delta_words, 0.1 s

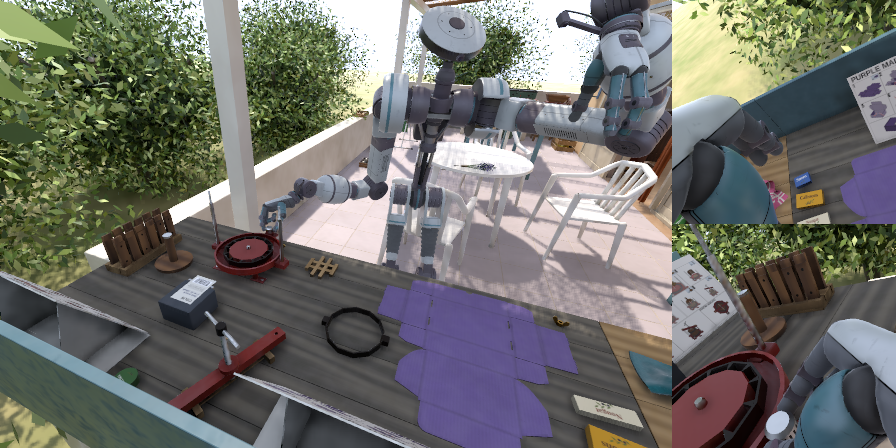R -255 662 1118, -8 58 -81, -99 0 10, 13, tips 22 35 153, 23 81 155, 9 56 79. L 548 109 668, 0 100 0, 13 0 99, 119, tips 21 14 152, 30 -130 154, 6 -130 154. Base. Camera 743, 2 49 87, 100 -4 0

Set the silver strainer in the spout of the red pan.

R down 5 close 13t502514497i502486496m500499501 L right 0 B500500500
